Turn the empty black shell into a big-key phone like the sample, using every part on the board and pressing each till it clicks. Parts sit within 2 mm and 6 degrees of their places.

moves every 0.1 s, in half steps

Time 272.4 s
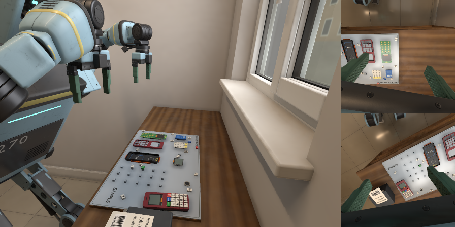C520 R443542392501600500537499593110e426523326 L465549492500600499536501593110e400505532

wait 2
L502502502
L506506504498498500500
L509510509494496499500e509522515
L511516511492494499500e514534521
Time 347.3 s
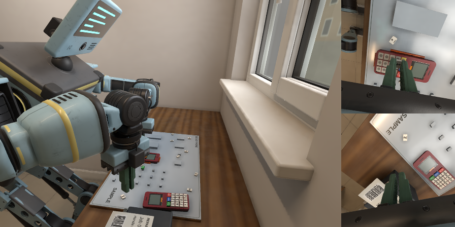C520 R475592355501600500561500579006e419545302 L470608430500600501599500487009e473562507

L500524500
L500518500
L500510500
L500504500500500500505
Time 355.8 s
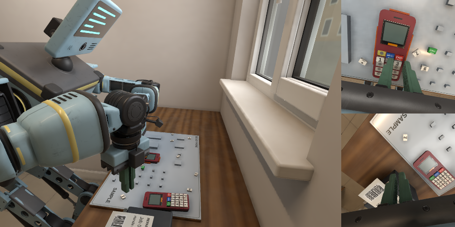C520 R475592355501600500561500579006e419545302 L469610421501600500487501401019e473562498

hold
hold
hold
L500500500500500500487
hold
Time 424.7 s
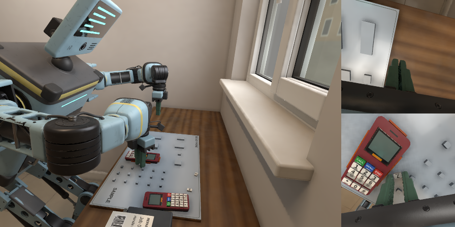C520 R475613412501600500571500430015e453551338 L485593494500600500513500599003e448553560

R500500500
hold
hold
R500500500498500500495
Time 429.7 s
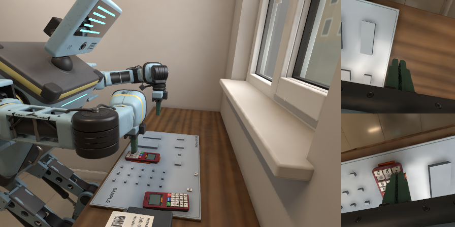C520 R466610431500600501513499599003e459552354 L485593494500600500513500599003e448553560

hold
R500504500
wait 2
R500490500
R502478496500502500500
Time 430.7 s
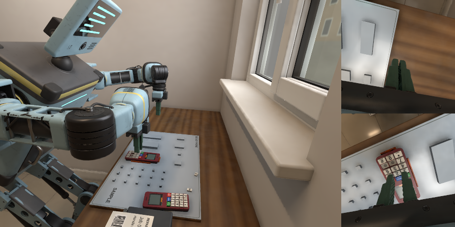C520 R471606426501600501528499596015e457550349 L485593494500600500513500599003e448553560

R583500421500576500500e482492451
R583502421500576500500
R585500421498576500500
R583502423498576500500
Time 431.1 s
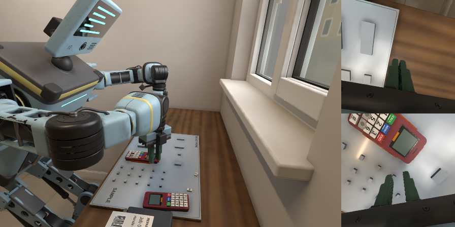C520 R491606407500600500579499561021e453550340 L485593494500600500513500599003e448553560

R583502423500576500500
R583502421500576500500
R583500421500576498500
R581500425498572498500
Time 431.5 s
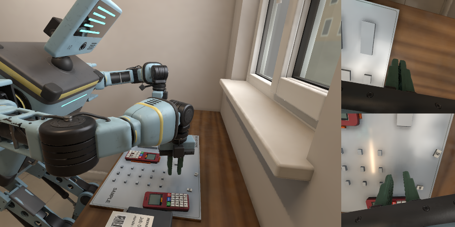C520 R506606392500600501599500515021e452551337 L485593494500600500513500599003e448553560

R566500440498558498500
R546500460500540498500
R523500481500520498500
hold
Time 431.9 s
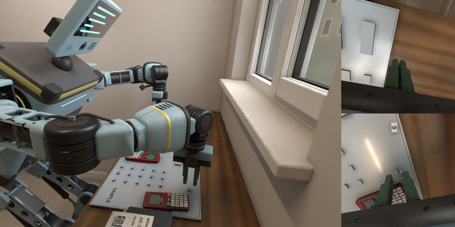C520 R519606381501600501597500476021e453551339 L485593494500600500513500599003e448553560

hold
R500500500500500500500
hold
hold
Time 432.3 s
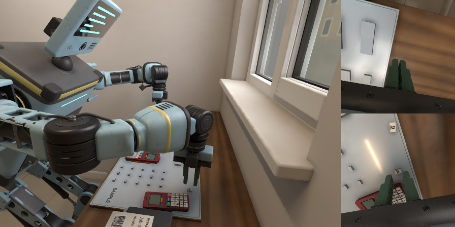C520 R519606380501600501597500475021e453551339 L485593494500600500513500599003e448553560

R500518502
R500532502
R500534500
R500524500
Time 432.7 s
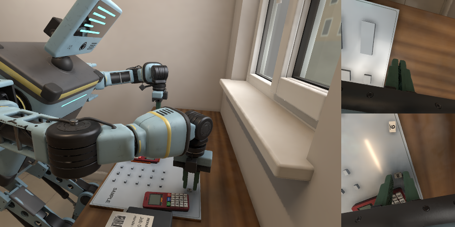C520 R519611381501600500597500476021e453554339 L485593494500600500513500599003e448553560

R500512500
R500506500
R500502500
R500500500500500500490
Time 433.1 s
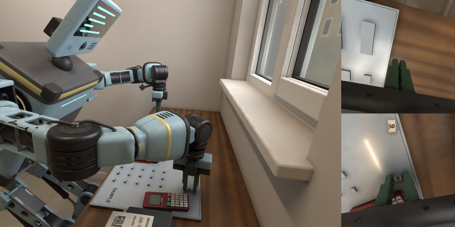C520 R519613381501600501597500476021e453555339 L485593494500600500513500599003e448553560

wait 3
R500500500500500500495
hold
hold
R500482500
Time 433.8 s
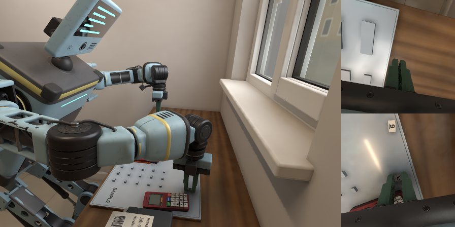C520 R519613381501600501597499476014e453555339 L485593494500600500513500599003e448553560

R496466502498496500500
R479466517500482500500
R459476534500464500500
R430488557500440500500e493486484
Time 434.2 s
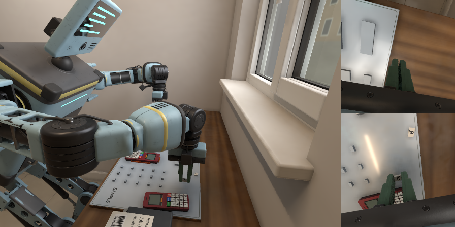C520 R513607386501600500600499495014e453551338 L485593494500600500513500599003e448553560

R407494579500418502500e494486490
R399496584500410502500
R397496586500408502500
R395498586500408502500
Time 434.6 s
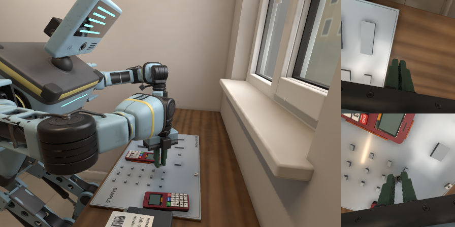C520 R491606404501600500582499558014e452549337 L485593494500600500513500599003e448553560

R397498586500408502500
R397498588500406502500
R401498584500410502500e520494549
R421498567502430502500
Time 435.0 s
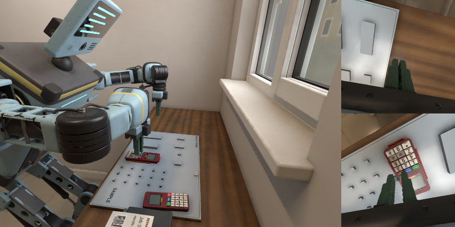C520 R470605422501600500529500596014e456549345 L485593494500600500513500599003e448553560

R444498546502452500500
R471500525500474500500
R492500508
hold
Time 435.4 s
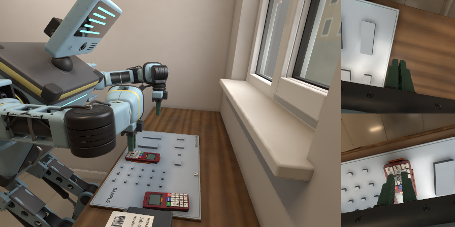C520 R464605427501600500512500599014e457549350 L485593494500600500513500599003e448553560

hold
hold
R500512502
R498524502502500502500
R498526500
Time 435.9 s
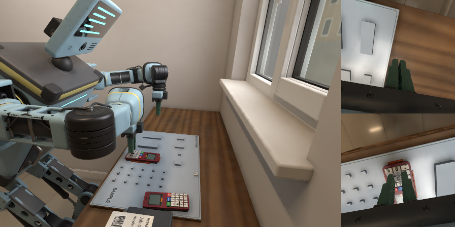C520 R464608427500600500512500599014e457551350 L485593494500600500513500599003e448553560

R500518498
R500510500
R500504500500500500514
R500502500500500500505
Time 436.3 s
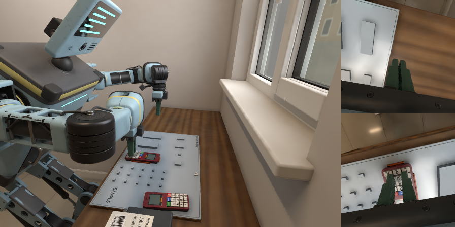C520 R464610427500600501512499599014e457552350 L485593494500600500513500599003e448553560

hold
hold
hold
hold
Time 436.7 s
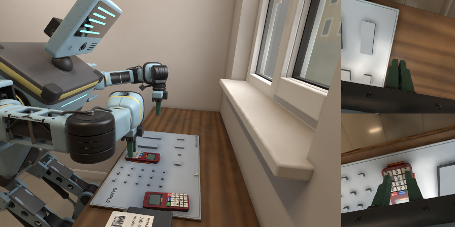C520 R464610427500600501512499599021e457552350 L485593494500600500513500599003e448553560

hold
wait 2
R500496500
R500494500
R500494500
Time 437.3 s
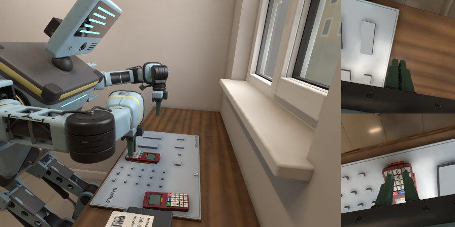C520 R464610427500600501512499599019e457552350 L485593494500600500513500599003e448553560

hold
hold
hold
R500500500500500500487
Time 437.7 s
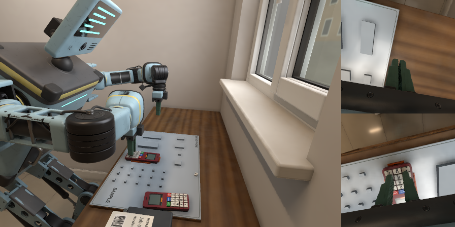C520 R464609427500600501512499599018e457552350 L485593494500600500513500599003e448553560

hold
hold
hold
R500502500
R500506500
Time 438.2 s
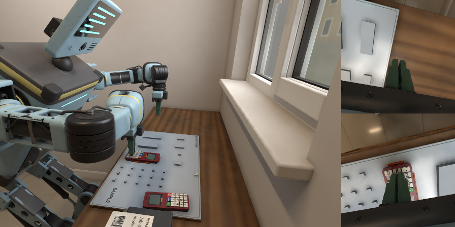C520 R464610427500600501512499599003e457552350 L485593494500600500513500599003e448553560

R500508500500500498500
R500508502
R500506502
hold
hold
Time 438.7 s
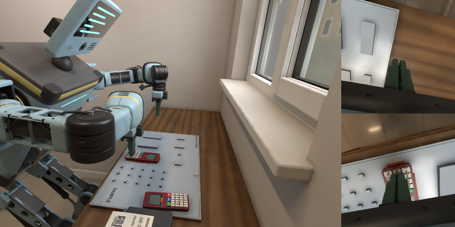C520 R464610427501600500513499599003e457552350 L485593494500600500513500599003e448553560

R500490500
R504478498
R522476491500504500500
R547484482500508500518
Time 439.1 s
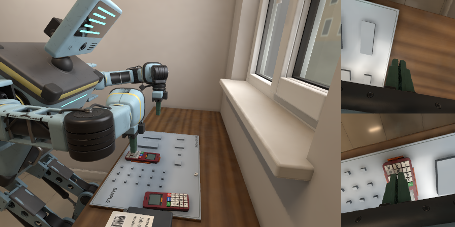C520 R467607426501600501514499599003e457551349 L485593494500600500513500599003e448553560

R581494467500512500500
R606500458500516500500e495498484
R616502452500518500500e496496490
R620500450500518500500
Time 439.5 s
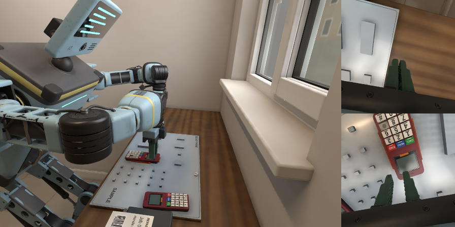C520 R489606416500600501526499597021e456550346 L485593494500600500513500599003e448554560

R620500450500518500500
R620502452500518500500
R616502454500518498500
R610502456498518498500
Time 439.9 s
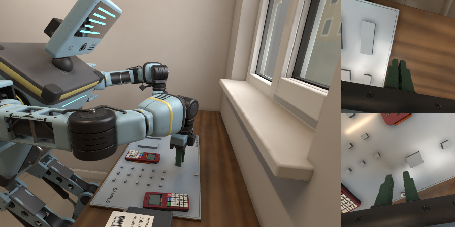C520 R514606406500600501539499592021e458551351 L485593494500600500513500599003e448553560

R591502463498514498500
R567502474500510498500
R539500485
hold
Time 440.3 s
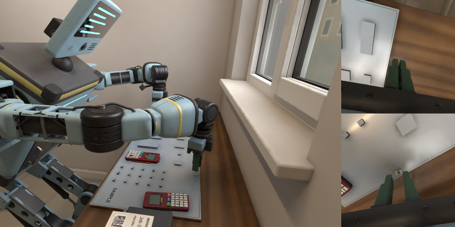C520 R526606401500600501544499590021e460552361 L485593494500600500513500599003e448553560

hold
hold
R502518500
R502534500498500500500
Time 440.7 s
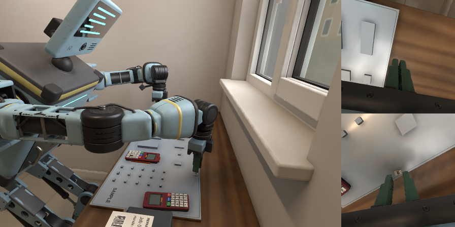C520 R526609401500600501544499590021e460553361 L485593494500600500513500599003e448553560

R500534502
R500522502
R500512500
R500506500
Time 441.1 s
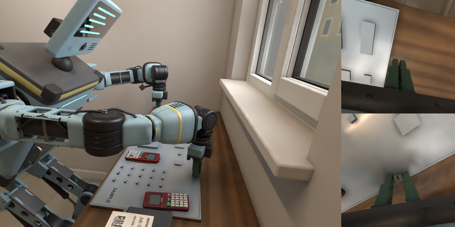C520 R527613401500600500544500590021e460555362 L485593494500600500513500599003e448553560

hold
R500500500500500500490
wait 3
R500500500500500500495
hold
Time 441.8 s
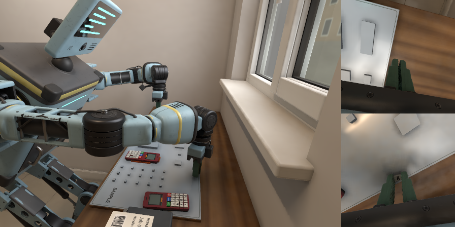C520 R527613401500600500544500590014e460556362 L485593494500600500513500599003e448553560

hold
R500482500
R496466500500498500500
R476464507500496500500
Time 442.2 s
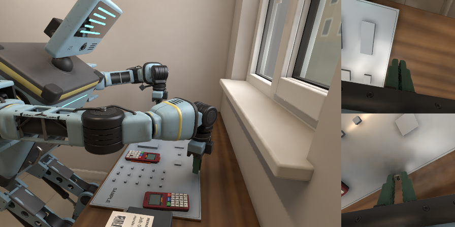C520 R526609401500600500543500590014e460554361 L485593494500600500513500599003e448553560

R451478516500494500500
R425488525500488500500
R403494532500486500500
R388496538500484502500e486488453
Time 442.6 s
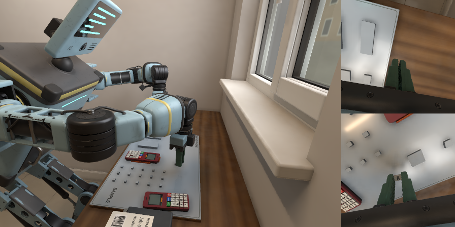C520 R509606407502600500535500594014e458552350 L485593494500600500513500599003e448553560

R382498540500482502500
R380498542500482502500
R378498541500482502500
R380498540500482502500
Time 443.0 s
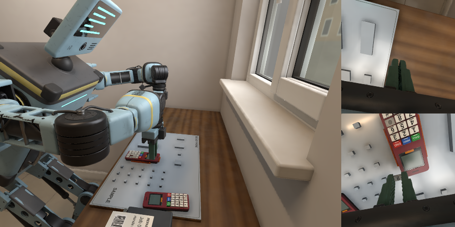C520 R483606416502600499522500597014e455550344 L485593494500600500513500599003e448553560

R382498540502482502500
R403498534502486502500e504492512
R429498525500490502500
R461500515
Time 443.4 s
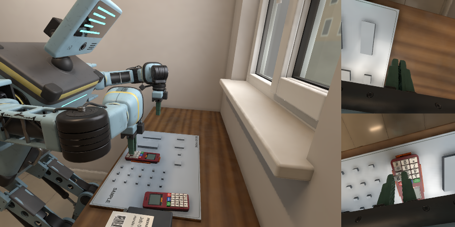C520 R464605422501600500513500599014e456549345 L485593494500600500513500599003e448553560

R486500505500498502500
hold
hold
R500514500
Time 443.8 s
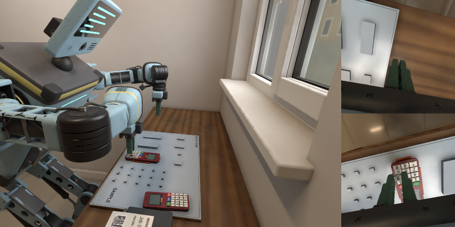C520 R464606423501600500513500599014e456549346 L485593494500600500513500599003e448553560

R500524500
R500524500
R500518500
R500510502
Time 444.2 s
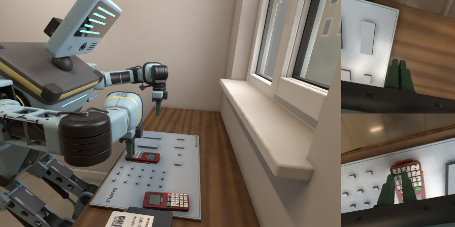C520 R464610422500600500513500599014e456551346 L485593494500600500513500599003e448553560

R500504502500500500514
R500502500502500500505
hold
R500498500500500500500
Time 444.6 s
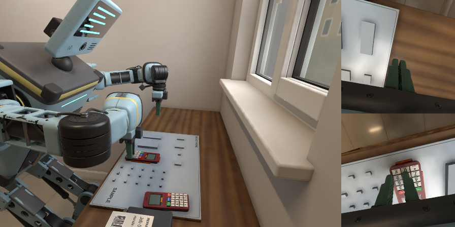C520 R464610423501600501513499599020e456552346 L485593494500600500513500599003e448553560

R500494500
hold
hold
hold
R500498500500500500487
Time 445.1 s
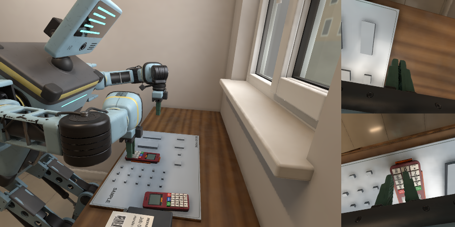C520 R464610423501600500513500599019e456551346 L485593494500600500513500599003e448553560

hold
hold
hold
R500502500
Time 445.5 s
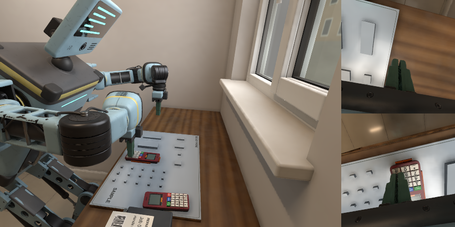C520 R464609423501600500513500599003e456551346 L485593494500600500513500599003e448553560

R500506500
R500510500
R500508500
R500506500
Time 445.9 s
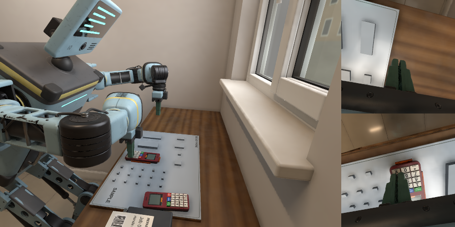C520 R464610423501600500513500599003e456552346 L485592494500600500513500599003e448553560

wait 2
R500490500 L500498500500500500540
R502476496 L500494500500500500540
R507464484 L500492500500500500540
R513462466500500500540 L500492500500500500540
